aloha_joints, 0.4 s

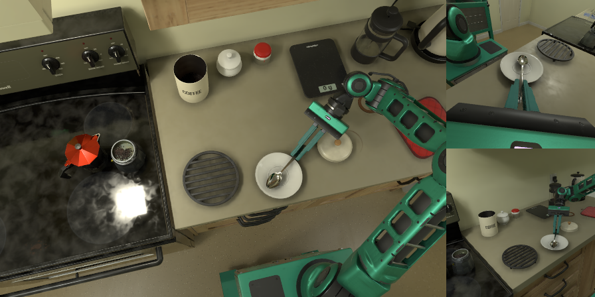R joints 52 41 39 102 -63 79 103, 672 -63 26, -46 66 -60, 82 57 0, 10. Camera 415 236 1023, 31 -7 -95, -22 -98 0
[0.914, 0.715, 0.685, 1.786, -1.095, 1.383, 1.792, 0.08]

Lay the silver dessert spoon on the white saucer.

[0.914, 0.717, 0.685, 1.785, -1.094, 1.385, 1.791, 0.27]
